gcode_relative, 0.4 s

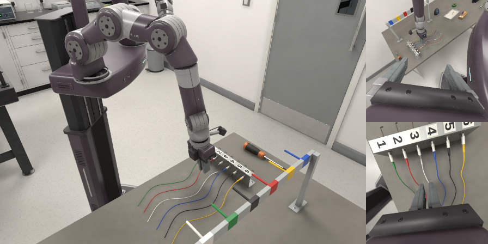R 473 -242 75, 13 10 -99, 76 -65 4, 12. L 267 98 406, 31 -70 -64, -94 -15 -30, 94. Base. Camera 556 -948 752, -19 81 -56, 98 22 -1

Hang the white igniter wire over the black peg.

T1 G91 G1 X-36.0 Y-64.5 Z-5.7 A-5.8 B7.3 C-12.1 S12.0
T2 G91 G1 X0.5 Y-0.8 Z-0.1
